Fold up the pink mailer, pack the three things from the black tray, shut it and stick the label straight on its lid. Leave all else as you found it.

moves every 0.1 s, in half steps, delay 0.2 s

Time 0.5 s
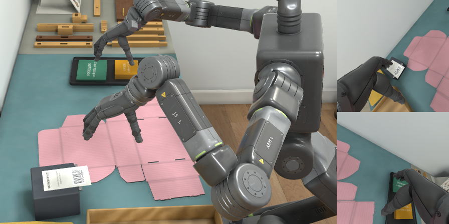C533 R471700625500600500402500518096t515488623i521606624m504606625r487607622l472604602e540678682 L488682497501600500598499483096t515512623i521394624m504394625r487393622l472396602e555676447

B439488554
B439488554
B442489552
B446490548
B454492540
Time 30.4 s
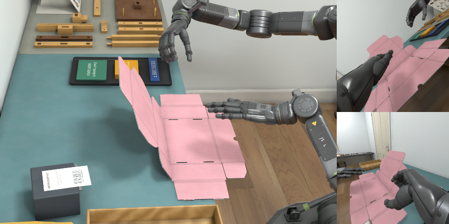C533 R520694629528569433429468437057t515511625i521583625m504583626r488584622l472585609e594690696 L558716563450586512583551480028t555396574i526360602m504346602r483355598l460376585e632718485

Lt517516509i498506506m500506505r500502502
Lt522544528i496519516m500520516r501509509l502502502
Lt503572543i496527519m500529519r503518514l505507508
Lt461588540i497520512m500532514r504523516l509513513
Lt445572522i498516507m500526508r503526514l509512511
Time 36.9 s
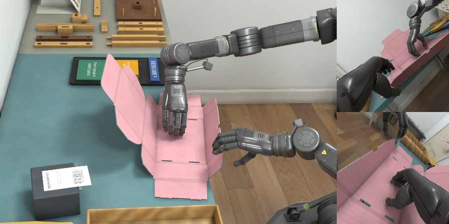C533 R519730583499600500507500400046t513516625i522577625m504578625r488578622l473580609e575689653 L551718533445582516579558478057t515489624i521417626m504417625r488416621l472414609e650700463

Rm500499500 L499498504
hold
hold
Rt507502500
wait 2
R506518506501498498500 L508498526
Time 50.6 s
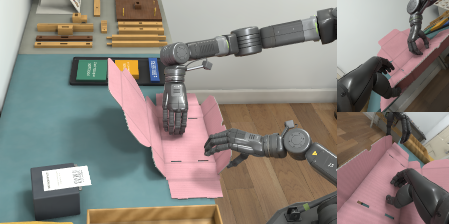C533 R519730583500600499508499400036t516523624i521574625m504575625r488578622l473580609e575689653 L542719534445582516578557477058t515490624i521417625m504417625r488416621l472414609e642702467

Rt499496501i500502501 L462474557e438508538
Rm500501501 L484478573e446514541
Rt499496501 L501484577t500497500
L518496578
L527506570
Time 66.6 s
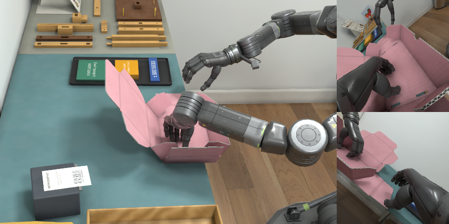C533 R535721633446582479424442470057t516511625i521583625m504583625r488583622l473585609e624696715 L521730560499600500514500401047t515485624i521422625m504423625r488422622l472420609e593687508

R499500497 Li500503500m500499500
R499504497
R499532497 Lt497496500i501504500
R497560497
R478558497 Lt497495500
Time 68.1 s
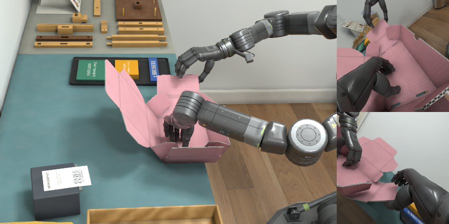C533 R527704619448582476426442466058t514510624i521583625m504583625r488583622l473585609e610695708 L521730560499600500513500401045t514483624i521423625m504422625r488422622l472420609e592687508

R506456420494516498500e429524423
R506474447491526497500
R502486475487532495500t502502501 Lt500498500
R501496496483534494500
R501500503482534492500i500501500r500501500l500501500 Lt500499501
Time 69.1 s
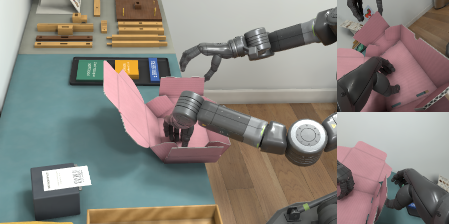C533 R529697608449583478414451515058t515512625i521584625m504584625r488586622l473588609e594708682 L521730560499600500513500401043t514481624i521424625m504422625r488422622l472420609e592687508

R510518508474486478500t502494500i500501500m500501500r500501500l500501500e528502535 Lt501501500
R525522500470488481500t502489500i500506500m500506500r500506500l500505499e534508535 Lt502502501
R543526492467494485500t501494500i500502500m500502500r500502500l500503500 Li500501500
R553538482470500496500t499494500i500507500m500507500r500507500l500506498
R552546478473504512500t498499500m500504500r500504500l500503499 Lt502503500i499501500
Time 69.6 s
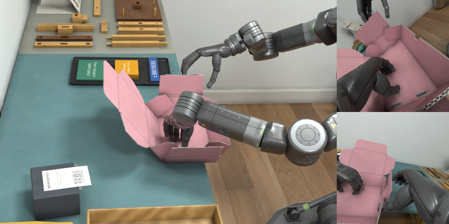C533 R535703608467582452406473519074t517501625i521591625m504589626r488590622l473592608e602711689 L521730560499600500513500401043t514482624i521424625m504422625r488422622l472420609e592687508

R537552479479500524500t498494500i500510500m500509500r500509500l499507497 Li499500500
R513548486487494532500t499497500i500506500m500504500r500504500l499503499
R484532490497492522500t500493500i500507499m500507500r500507500l500506497 Lt503503501
R461510491t500496500r500504500l500503498 Li500499500
R450494491503498499500i501501500 Lt503504501
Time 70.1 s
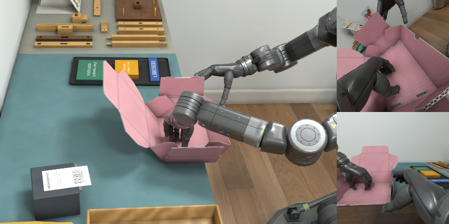C533 R541714604455566439411460522092t515494625i520604625m504598626r488599622l472599605e619722692 L521730560499600500513500401044t514482624i521424625m504422625r488422622l472420609e592687508

R453490490506500494500i501496501m500498499r500499500l500499500
R466488488516498495500t500505502m500499500r500495500l499499501e451474489 Lt503505501i500499500
R479490487524494498500t500509502i500494502m500499500l499500500
R493494485532488500500 Lt504505500
R500496481534486499500t501508502i500496501m500499500r500498500 Lt504506500
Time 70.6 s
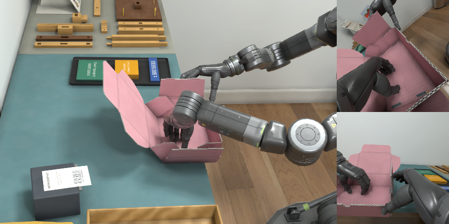C533 R531713602458573446410460515094t514492624i521601625m504600625r488598622l472597606e609718689 L521730560499600500513500401044t514482624i521424625m504423625r488422622l472420609e592687508

R505496480537492498500 Lt504506501i500498501
R505498479539496497500
R508500477540498495500l500499500 Lt504506501i500497501
R506500477538500494500t500504501m500499500 Li500496501
R507502475539500492500
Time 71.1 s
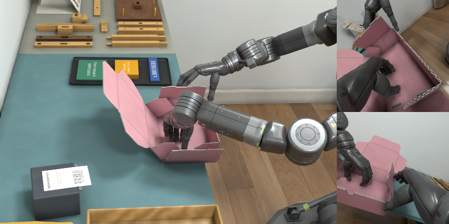C533 R532713599463589474408461496088t515498626i518602625m504599625r488596622l472596606e597711683 L521730560499600500513500401044t515483624i521425625m504423625r488422622l472420609e592687508

R506502477537498491500e452472454 Li500495500
R504502482525498494500l500500501e468478470
L506518496
hold
R504502495 Lt500497500i500501500m500501500
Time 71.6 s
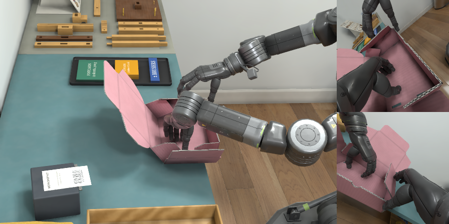C533 R532713596466594494407466488085t515499626i518601625m504599625r488596622l472597606e588706674 L521730560499600500513500401048t517486624i521422625m504423625r488422622l472420609e592687508

L506514496t500493500i500503500m500502500
R504502495501498498500 L504480493t499495500i500502500m500501500r500499500l500499500
L501438490501496498500t499498500i500499500m500498500r500498500l500498500
L495400490504490501500t499510500i500491500m500490500r500492500l500492500
L498394489503482503500t499503500i500498500m500498500r499500500l500498500
L494412485505474504500t500506500i500496500m500496500r500497500l500497500e504464470
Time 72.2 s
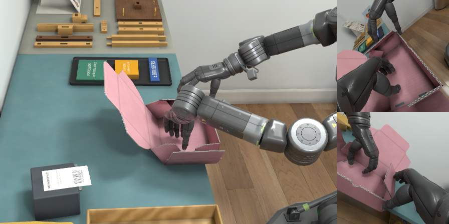C533 R532713596467594494407466488085t515500626i519601625m504599625r488596622l472596607e588706673 L520717558500600501518501402054t515487625i521418625m504418625r488417622l472414609e592683506

L489430482508466503500t500502500m500499500r500499500l500500499
L486444480508462503500t500508500i500492500m500492500r500492500l500495499
L486452480507462504500t500502500i500499500m500498500r500498500l500499500
L488456479507462504500t500506500i500495500m500495500r500495500l501497500
L486456478509462505500t500503500i500497500l501500500
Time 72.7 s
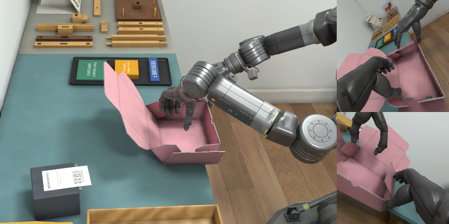C533 R532713596467594494407466488085t515500626i520601625m504599625r488596622l472596607e588706674 L517702554496600505545507411064t515493625i521414625m504413625r487413622l472412609e595676497

L484456478509464505500t500508500i500492500m500492500r500492500l500495498
L483458475508464507500t500503500i500497500m500497500r500497500l500497499
L482462473508464509500t500507500i500494500m500494500r500494500l500494498
L479468469508462509500
L479472469508462509500l500497499
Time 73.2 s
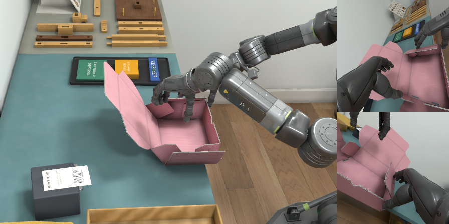C533 R532713596467594494407466488085t515500626i520601625m504599625r488596622l472596607e588706674 L512690547486599510574517434081t515502625i521405626m504405625r487405622l473406607e598674491

L479476469507464511500l500498499
L476480471506464513500l500498499e510492482
L476482471506464513500e509494486
L477482475506466515500
L476484477506464515500
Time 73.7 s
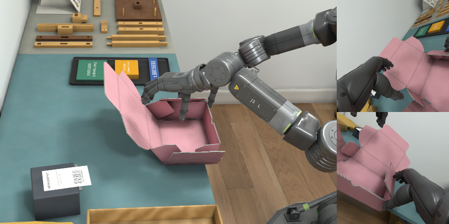C533 R532713596467594494407466488085t515500626i520601625m504599625r488596622l472596607e588706674 L505684539473596509589529464085t515504625i521404626m504404625r487403622l473402606e601672486

L469494481504464512500
L455502484505466510500
L434522488504476506500
L423536490500488500500
L445530494499496497500
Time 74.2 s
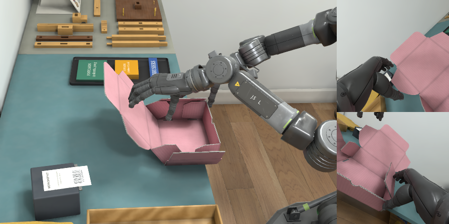C533 R532713596467594494407466488085t515500626i520601625m504599625r488596622l472596607e588706674 L491686534463593504592537490085t515504625i521404626m504404625r487403622l473402606e598674490

hold
L501498498
hold
hold
hold
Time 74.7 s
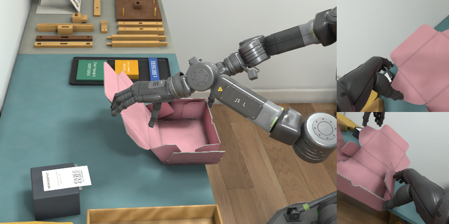C533 R532713596467594494407466487085t515500626i520601625m504599625r488596622l472596607e588706674 L486689533464593504593536491085t515504625i521404626m504404625r487403622l473402606e595674496

L496536494
L498566489
L528554493501500503500e521532471
L561510502500500506500
L580480506501500504500
L585472510501500498500
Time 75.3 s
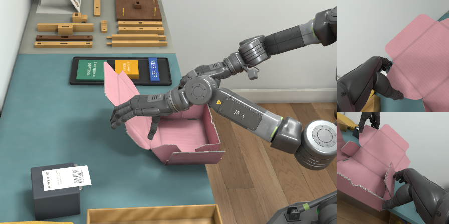C533 R532713596467594494407466487085t515500626i520601625m504599625r488596622l472596607e588706674 L489698532462593504592538491086t515504625i521403625m504403625r487403622l473402606e600680490

L589474512499500491500
L589478512498500489500i501506502
L591486512498502487500i501508502e527486465
L585486510500502487500
L555492506
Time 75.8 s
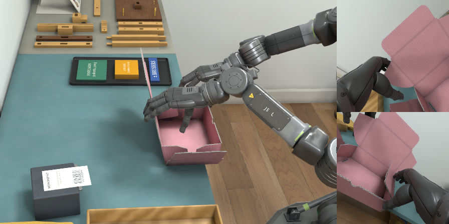C533 R532713596467594494407466487085t515500626i520601625m504599625r488596622l472596607e588706674 L512692534465593503593536491086t515504625i521402626m504403625r487403622l473402606e608679479

L520496503499500496500
hold
hold
R501508490513498500500t500506500i501494501m500498500 Li500500499
R498514480527498501500t501520501i500487502m500494500 Li500499500
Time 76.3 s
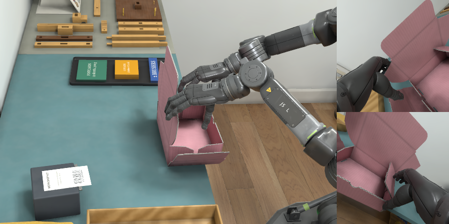C533 R532713596467594494407466487085t515500626i520601625m504599625r488596622l472596607e588706674 L521690535469595503595531491084t515504625i521405626m504403625r487403622l473402606e610678477

R498520476536500500500t502537498i500479503m500490500 Li500498500
R501522477537500496500i500480503
R504518482532496494500t502517497i501485500r500498500l500499501
R504516489523488489500t502505498i501491500r500495500l500497501
R504514499513476486500t502496500i501495500m501502500r500498500l500499501
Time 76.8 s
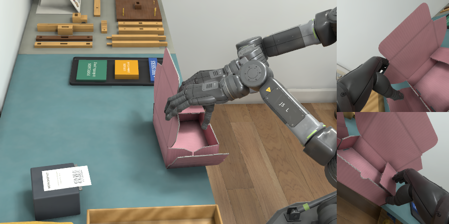C533 R532716592466593517407470478054t513522626i519592627m504590625r488596622l472596607e582703663 L521690535469595503595531491085t515504625i521403626m504403625r487403622l473402606e610678477

R504508512504468482500t502493499i501495499m501496500r500493500l500495501
R504504520500464481500t501483499i501501498m501499500r500498500l499500500e510484552
R501504522500464481500t500479499i501508499m501505501r500505500l500504498e510482552 Li501500499
R499504521501464484500t500479500i501517499m501512501r500512500l500508497
R497504520501464484500t500496500i501504500m501503501r500500499l500499500
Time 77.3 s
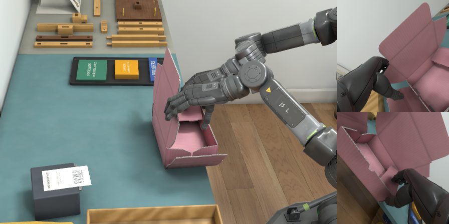C533 R532716593471594518413482453064t515510625i520588626m503591624r488590622l472592608e583699671 L521690535469595503595531491085t515504625i521403626m504403625r487403622l473402606e610678477

R494504519501464484500t500498499i500500499m501505500r500501499l500501500
R490504518501464484500t500498499i500500499r500502500l500503499
R490504516501464485500i500503500 Li501500501
R489504513500464487500t500499500i500499500m500499501r500499500l500501500
R489506509499466489500t500501500r500498500l500499501
